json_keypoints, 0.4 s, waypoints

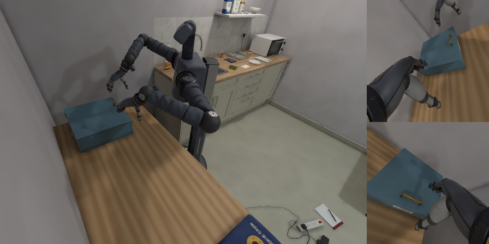R 508 -48 1074, 0 0 -100, 91 42 0, 96, tips 15 -12 123, 21 106 124, 4 107 125, -13 107 122, -28 104 102. L 386 303 1110, 11 -8 -99, -79 60 -14, 96, tips 15 12 123, 21 -106 124, 4 -106 125, -13 -107 121, -27 -101 104. Base. Camera 253 1101 1690, -16 -77 -62, -99 13 9
{"right": {"points": [507.1, -47.7, 1193.6, 455.1, -72.0, 1073.3, 560.2, -23.0, 1073.9], "thumb": [14.8, -11.9, 122.7], "index": [21.3, 106.1, 124.1], "middle": [4.3, 106.5, 124.9], "ring": [-12.7, 107.1, 121.8], "little": [-28.0, 104.5, 102.1]}, "left": {"points": [372.9, 312.3, 1229.1, 340.1, 337.3, 1102.3, 431.9, 268.1, 1118.1], "thumb": [14.9, 12.0, 122.7], "index": [20.8, -106.0, 124.1], "middle": [3.5, -105.9, 125.5], "ring": [-12.6, -107.0, 121.3], "little": [-27.4, -100.7, 104.2]}, "base": [0.0, 0.0, 0.000]}

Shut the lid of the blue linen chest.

{"right": {"points": [486.5, -71.3, 1215.3, 432.5, -93.2, 1095.4, 540.1, -49.8, 1095.2], "thumb": [14.7, -12.6, 122.5], "index": [21.2, 106.0, 124.2], "middle": [4.4, 106.0, 124.8], "ring": [-12.6, 106.4, 121.5], "little": [-27.9, 104.8, 102.5]}, "left": {"points": [368.8, 305.6, 1224.3, 332.3, 331.7, 1098.8, 426.3, 264.8, 1111.2], "thumb": [15.0, 12.0, 122.7], "index": [20.8, -106.0, 124.4], "middle": [3.6, -106.1, 125.5], "ring": [-12.5, -107.2, 121.2], "little": [-28.2, -104.0, 101.9]}}
